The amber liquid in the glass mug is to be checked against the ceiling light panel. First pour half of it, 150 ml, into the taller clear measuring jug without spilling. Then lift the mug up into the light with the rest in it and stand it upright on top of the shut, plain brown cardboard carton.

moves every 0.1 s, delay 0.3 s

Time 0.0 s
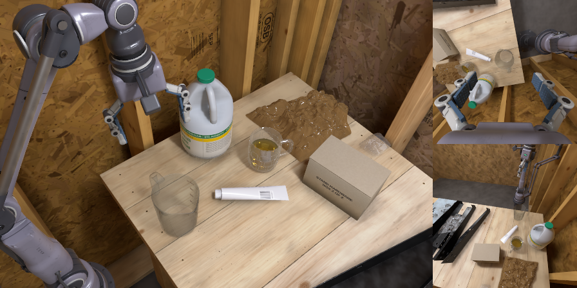C551 R476633368513599494407509463106

hold
R501501501500499500500
R503503503500498499500
R506507506499495498500
R509512509498492496500
R514516512498489495500
R518519516497487494500
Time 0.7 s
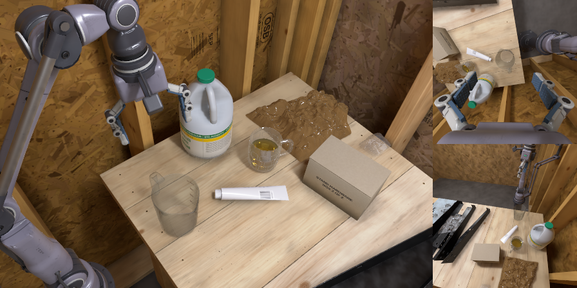C551 R477635369514599493409510460106

R520522518497485493500
R520522519497485493500
R521522519497485493500
R522522519497484493500
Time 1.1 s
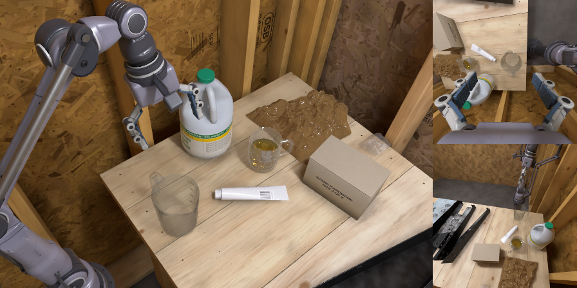C551 R485643376524597493420516442106

R521522519497484493500
R521521519497484493500
R522521519497484492500
R522521520497485492500
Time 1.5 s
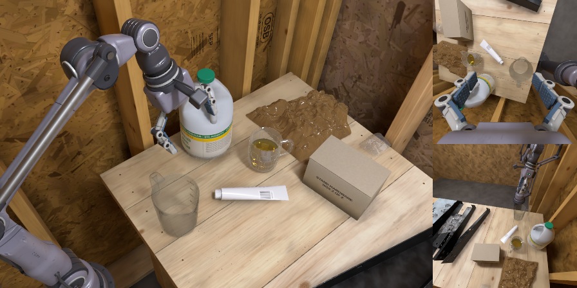C551 R494653384536593496438520424106

R521521520497485493500
R521522520497484493500
R522522519497484493500
R522521519497484493500
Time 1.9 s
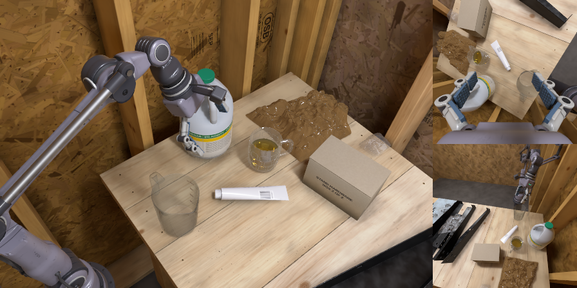C551 R504663393546589501461521411106

R521521519497484493500
R520522519497485493500
R521522519498485493500
R521523519497484493500
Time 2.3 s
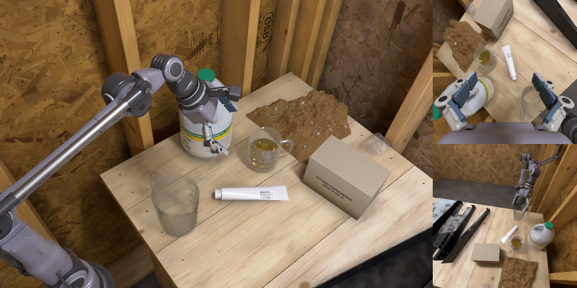C551 R514673402554583509487519403106

R519523519497484493500
R518524519497484492500
R518524519497484492500
R518525519497485493500
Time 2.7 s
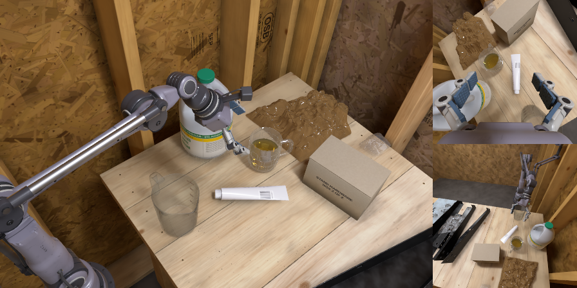C551 R523683410559578519512515402106

R516525518497485494500
R514525518497485493500
R512523515498486494500
R510520512498489495500
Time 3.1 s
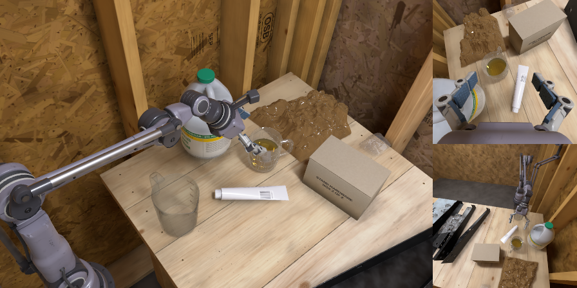C551 R531694419562572530537507407106

R507515509498492496500
R503509506499495498500
R501505503500497499500
hold
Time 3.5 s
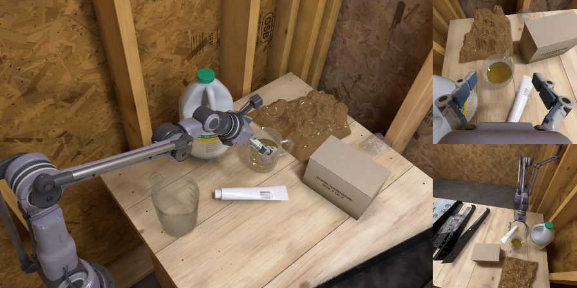C551 R535703425562568539553501415106

R500500500
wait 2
R500503502
R500507505
R501516509
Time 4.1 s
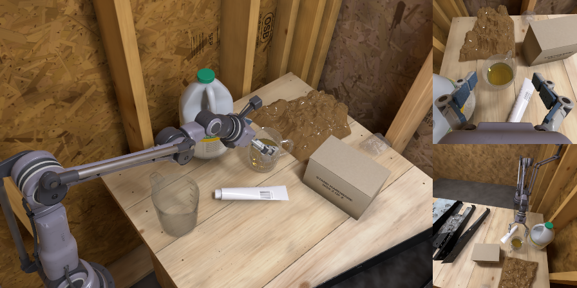C551 R535705426561568540555500417106

R504526512
R507532512
R509535510
R509533508
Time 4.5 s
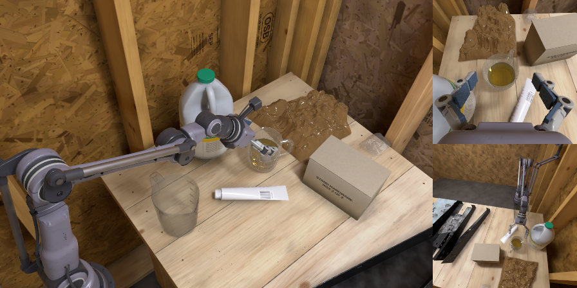C551 R536710428561568540555500417106

R508527506
R506520504
R504513502
R502507501
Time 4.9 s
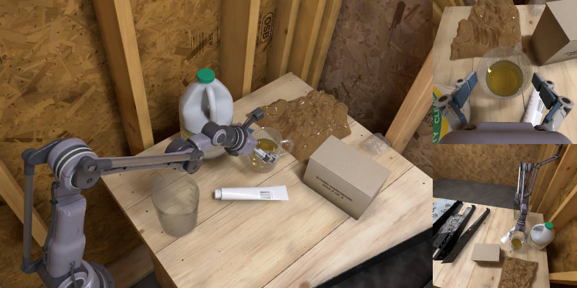C551 R540724433561568541555500417106

hold
hold
R500500500500500501460
R500500500500500500460
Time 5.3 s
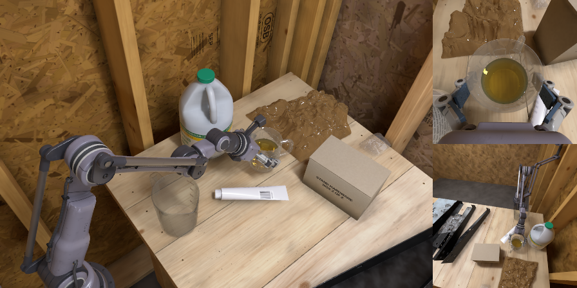C551 R541729434561568540555500416106

R500500500500500500460
R500500500500500500460
R500500500500500500490
R500497500500500500490
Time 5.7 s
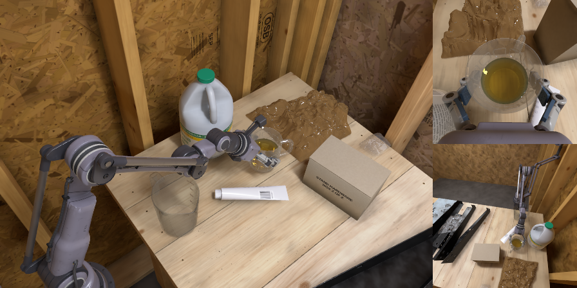C551 R541729434561568540555500416091

R501491499500500500490
R501484496
R501479492500502500500
R500475488501505500500
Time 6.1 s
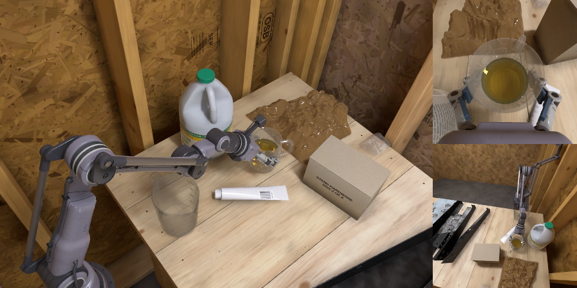C551 R541729434561568540555500416091

R499474484502509500500
R499476481503513501500
R498477480504515501500
R497479479505516501500
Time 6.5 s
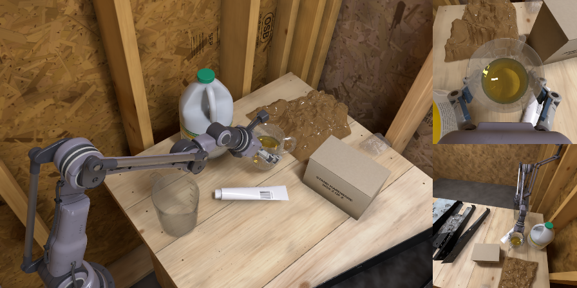C551 R542720429562569537550501414091

R496481480506517502500
R494482481506517501500
R492483483506517501500
R491484484506517501500
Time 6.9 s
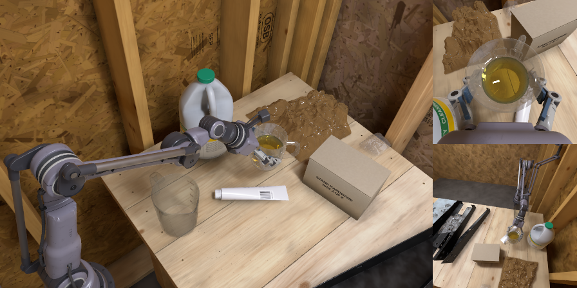C551 R541711420568568526528508404091

R490484485506517500500
R488485486506517499500
R487486488506516499500
R485486489506516499500
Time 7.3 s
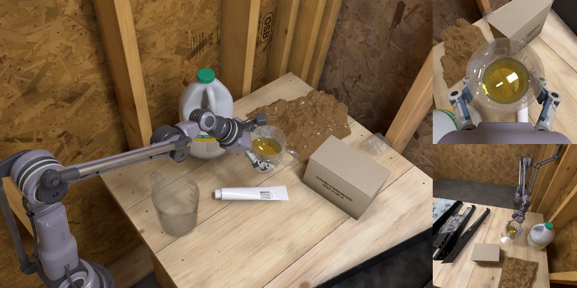C551 R537704413573568513502518402091

R483487490506517499500
R482487492507517498500
R481488493506517498500
R479488495506517497500
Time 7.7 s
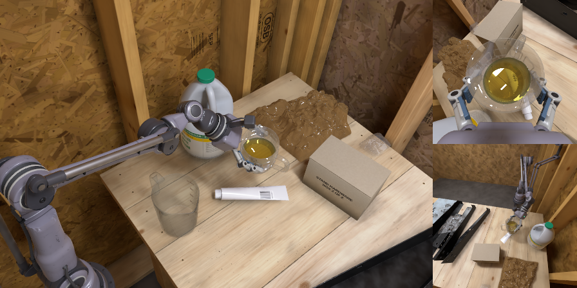C551 R531698407575566500477527406091

R477488497506517497500
R475490498505516497500
R472491498505516497500
R472493499504515497500
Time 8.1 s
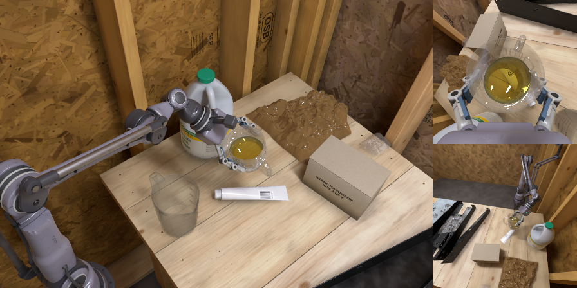C551 R522693404576563486455537419091

R474495500503513497500
R480498499502509497500
R487500498502505499500
R493501498501503500500
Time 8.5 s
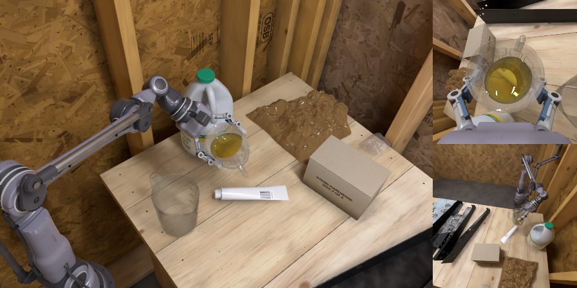C551 R510690404574561473439544434091

R497500499
hold
hold
R498497499502500496500
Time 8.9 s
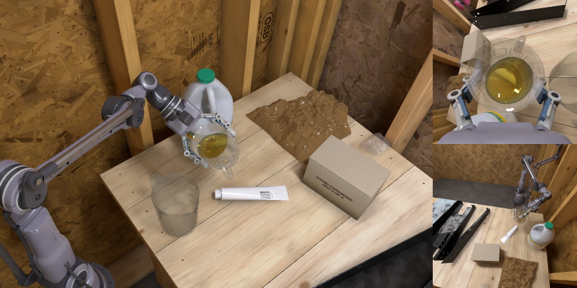C551 R505691403573561469435547440091

R495496496506500493500
R490496492509499491500
R487498488510500489500
R485499486511500488500
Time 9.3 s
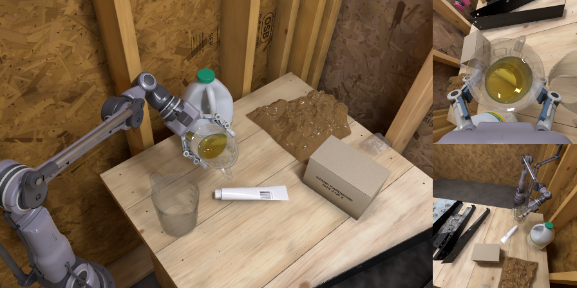C551 R505690402575559470437551441091

R485499486511500488500
R488498489511500488500
R492497493511500488500
R494496495511501488500
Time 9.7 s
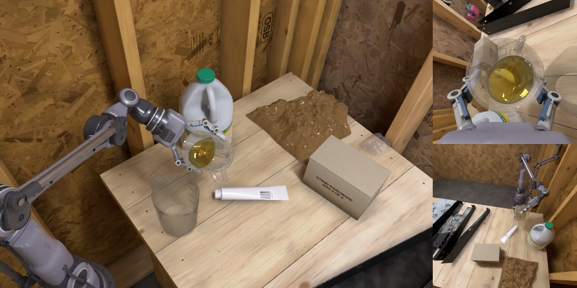C551 R499690397585549479448569451091

R496496497510501489500
R498497499508500492500
R499498500505500495500
R500498499503500496500
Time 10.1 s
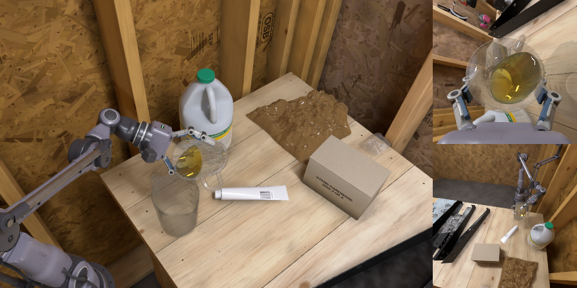C551 R496689394592536486462585464091

R500498499503500496500
R499499499503500496500
R499499500503500496500
R499499500503500497500
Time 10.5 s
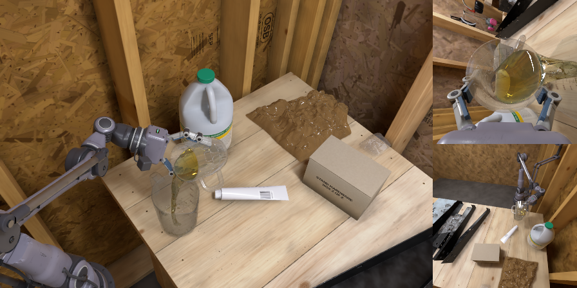C551 R496689393595529489469590471091

R499498499503500497500
R499498499503500496500
R499498499503500496500
R499498500504500496500
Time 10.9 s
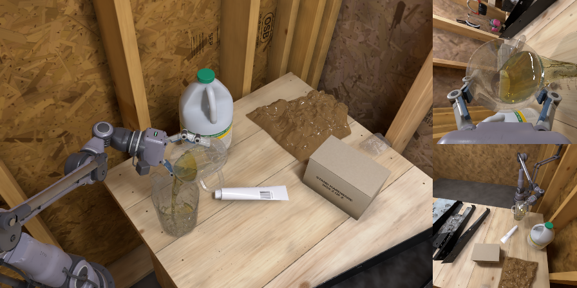C551 R495689393596525490473593475091

R499498500
R500499501496500504500
R502500502490500510500
R503501502488500512500
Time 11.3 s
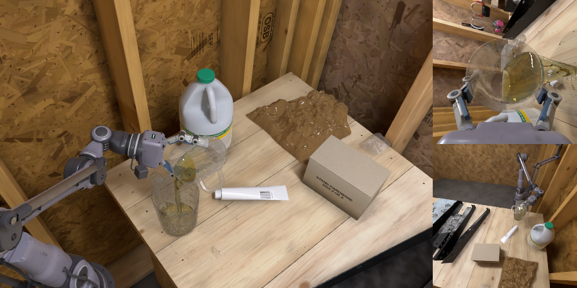C551 R495689393598520492479596480091

R503501502487500513500
R503501503487500513500
R503501504488500512500
R503500504488500512500
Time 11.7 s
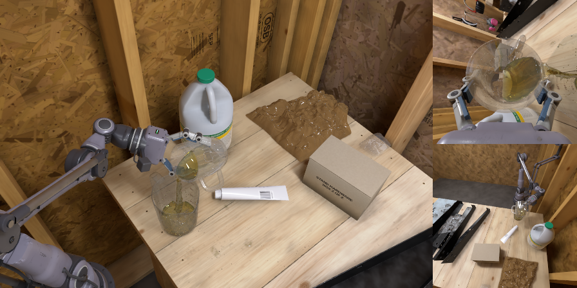C551 R496689394593534487464587466091

R504499504487500513500
R504498503488500513500
R503498503489500512500
R503499504490500510500
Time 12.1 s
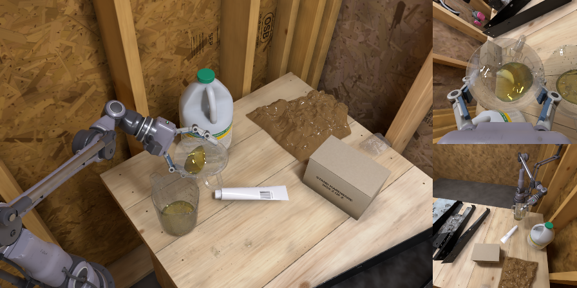C551 R497690395585549479447569451091

R503501503493500507500
R501501501496500503500
hold
hold
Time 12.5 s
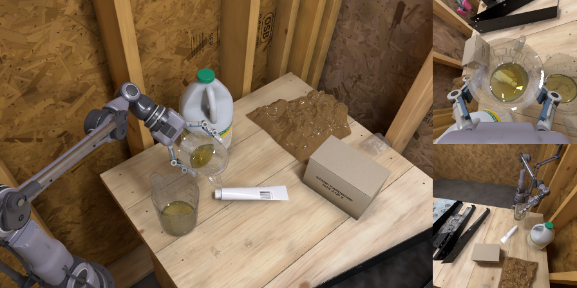C551 R499690397575559470437550441091

R500498500500500500500
hold
hold
hold
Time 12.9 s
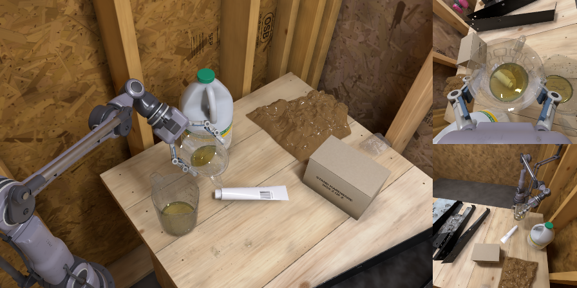C551 R499691397574560469436547440091

hold
hold
hold
hold
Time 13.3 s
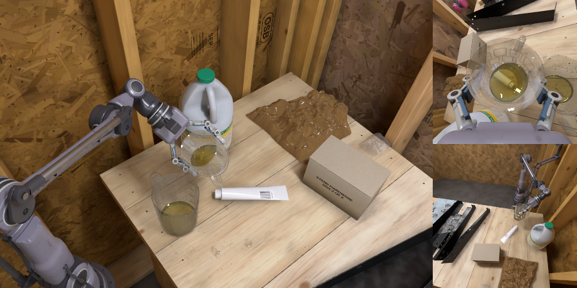C551 R499690397573560468436547440091

hold
R501494502500499500500
R504489503499498501500
R511483505497496503500
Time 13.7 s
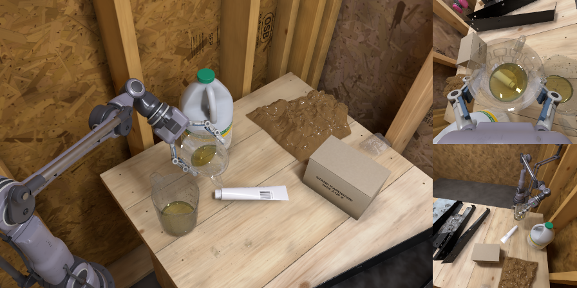C551 R499690397573560468436547440091

R518478506496493504500
R526475506494491505500
R532474505491488506500
R534477503490487506500
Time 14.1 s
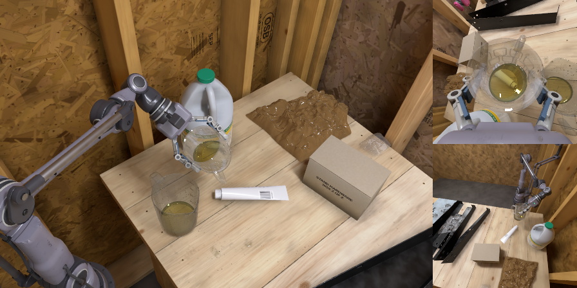C551 R503685399573562470437543435091

R535480502490486505500
R534483502490486505500
R534484501490486505500
R534485500490486504500
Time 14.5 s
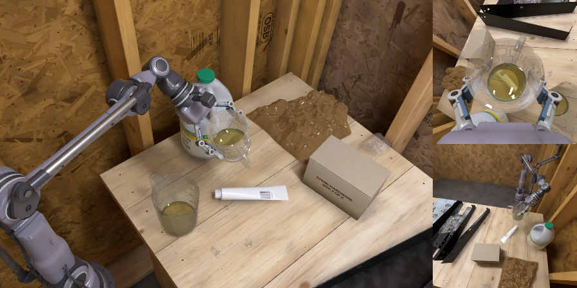C551 R517675400571566475446527420091

R536485500490485503500
R538485500491484502500
R539485500492483501500
R542485500495483500500
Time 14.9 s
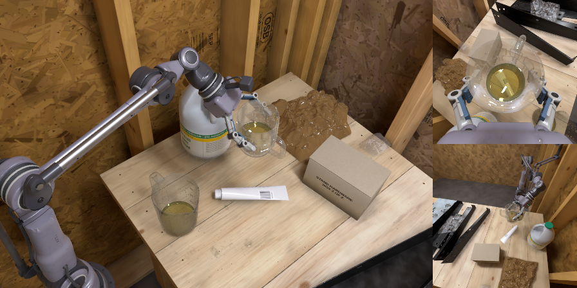C551 R533669401570568480464510407091

R547485499498482499500
R548485499500483499500
R547485499500485499500
R542486499500488499500
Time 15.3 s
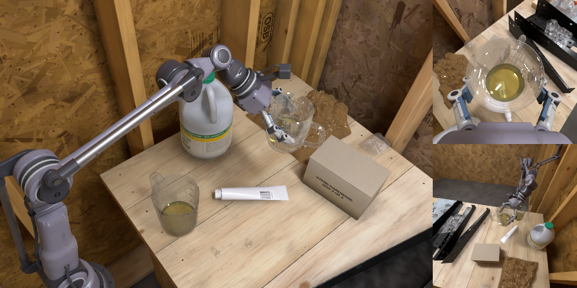C551 R551663401572569492489500401091

R534489500500491499500
R523492501500495499500
R513495500500498499500
R505497500500499499500
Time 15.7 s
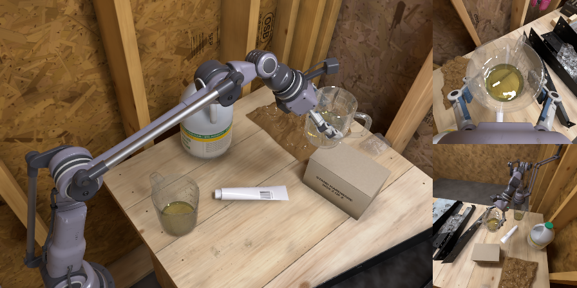C551 R571657400572569508511500401091

hold
hold
R504501502
R509503505
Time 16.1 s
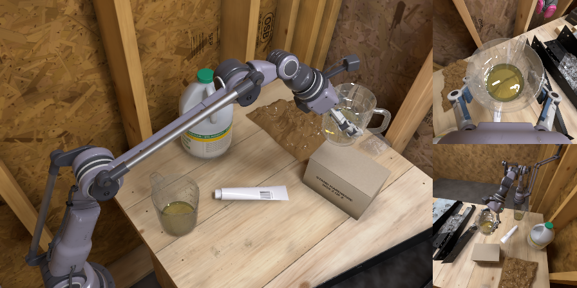C551 R576656401572568511515500401091

R517508508
R524515511
R528525513
R529533513
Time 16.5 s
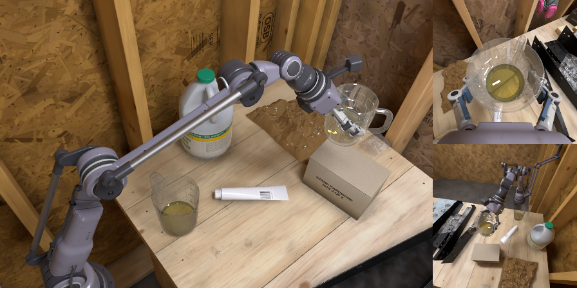C551 R579657402572568511514500401091

R524539511
R518542508
R511544506
R507544503
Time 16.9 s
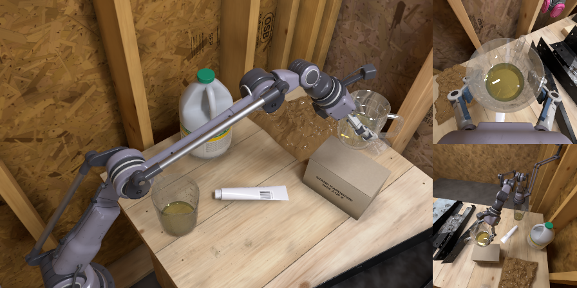C551 R592670408573568511514500401091

R502537502
R500528500
R499517500
R499510500
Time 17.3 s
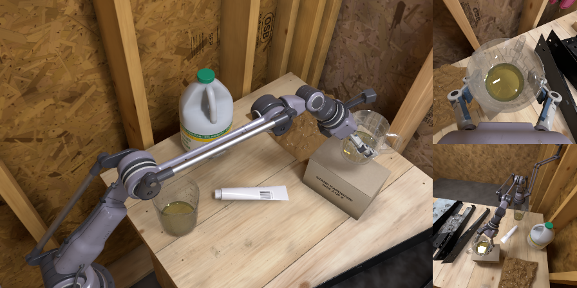C551 R597690410573568511514500401091

R499506500
R500504500
hold
hold
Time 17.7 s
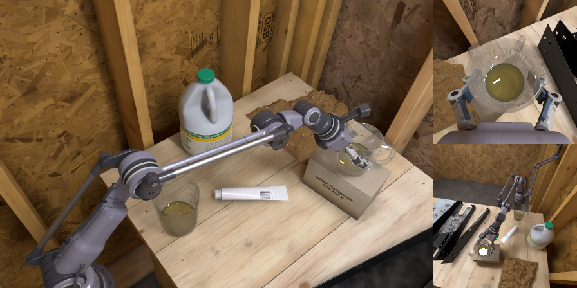C551 R597698410573568511514500401091

R500504500500500501515
hold
hold
hold
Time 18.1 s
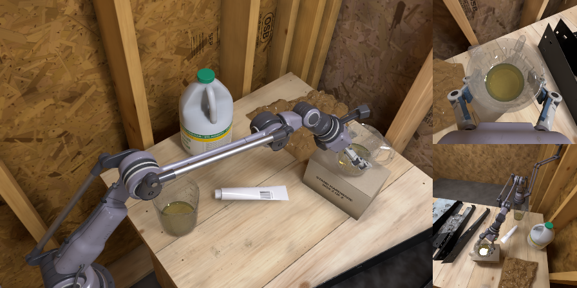C551 R597698410573568511515500401091

R498498500
R495495500
R489490499
R482483497
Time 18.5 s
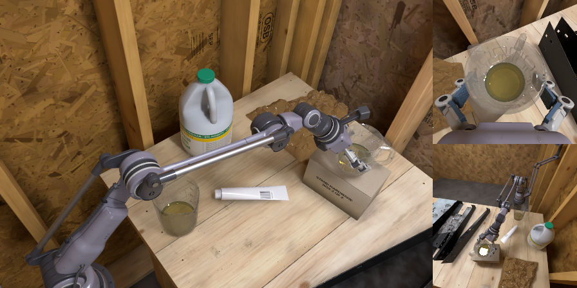C551 R597699410572568511514500401106

R476477496
R471471496
R469467496
R469465496
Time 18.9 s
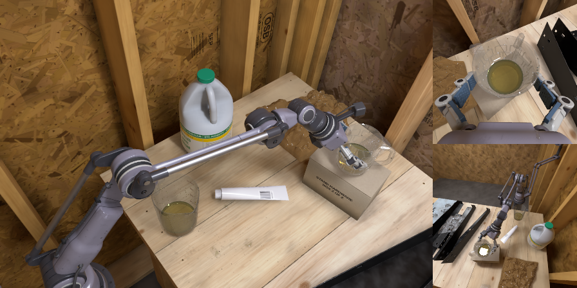C551 R591693409572568511514500401106

R473467496
R478470496
R484477498
R490486499
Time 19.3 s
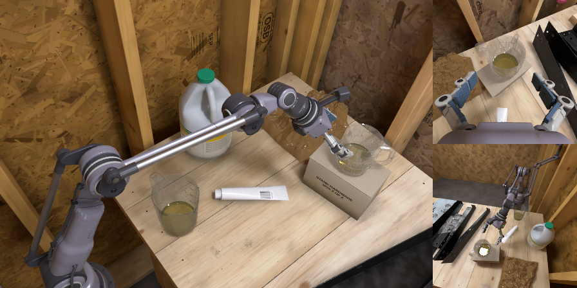C551 R577679407572569511514500401106

R495493499
hold
R500499500
hold
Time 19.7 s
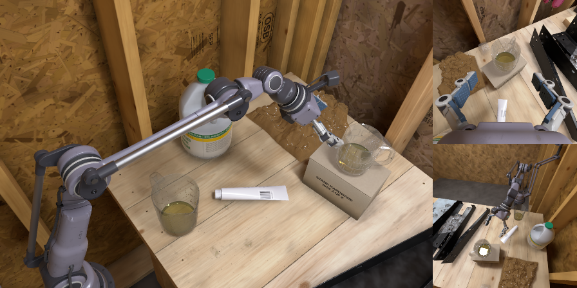C551 R571670406572569511514500401106

hold
hold
hold
hold
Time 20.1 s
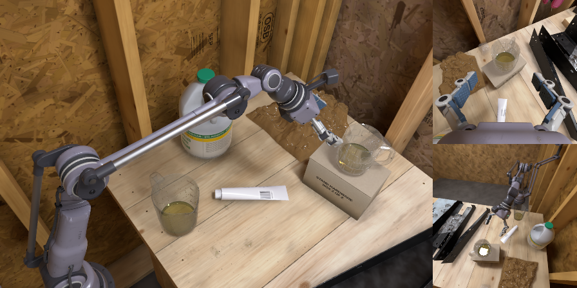C551 R571669406572568511514500401106

hold
hold
hold
hold
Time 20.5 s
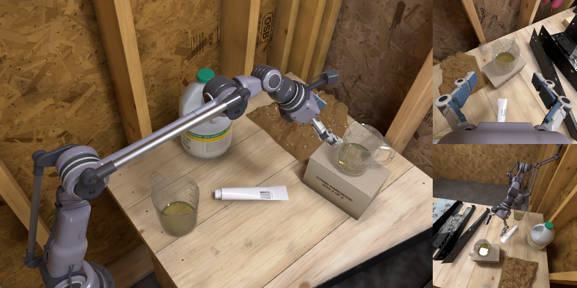C551 R571669406572568511514500401106

hold
hold
hold
hold
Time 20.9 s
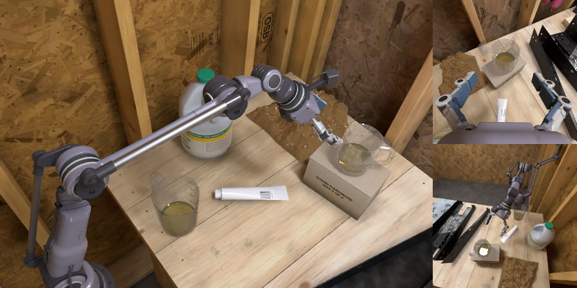C551 R571669406572568511514500401106

hold
hold
hold
hold
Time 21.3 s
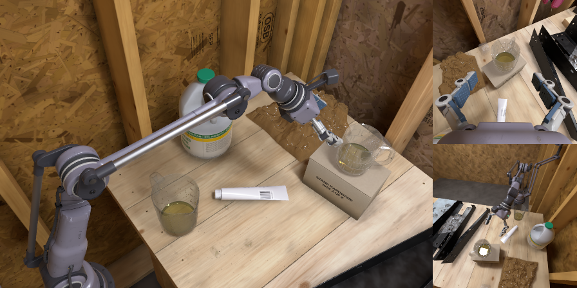C551 R571669406572568511514500401106

done
